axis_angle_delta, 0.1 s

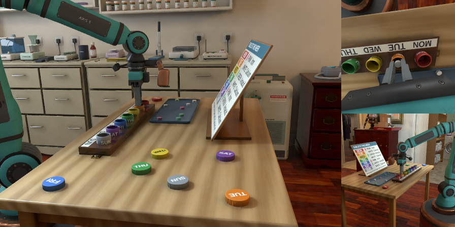R 480 127 817, 0 0 -100, 18 98 0, 17. Camera 489 -1068 1091, 9 96 -26, 99 -10 -3

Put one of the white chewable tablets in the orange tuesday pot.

position: 0.0 -0.1 -0.1; rotation: 0.24 -0.89 0.40 0.1; gripper: 1.2
